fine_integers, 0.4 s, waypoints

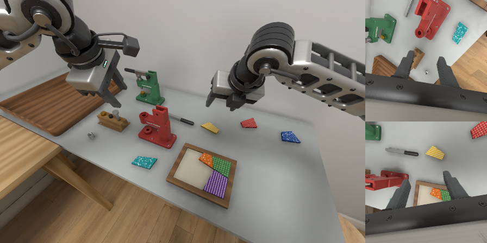R 464 -90 220, 45 14 -88, 0 -99 -16, 66. L 424 192 272, 37 -3 -93, -93 7 -37, 46. Base. Head 3 45. Camera 122 5 483, 71 4 -70, 6 -100 0
46439,-8964,21986,-29028,633,-6939,6570,42441,19190,27155,-19447,20866,-4041,4635,0,0,0,609,7818

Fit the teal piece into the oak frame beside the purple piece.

46409,-9016,22024,-29078,682,-6877,6570,42422,19187,27156,-19396,20995,-4007,4635,-674,-53,1820,610,7818
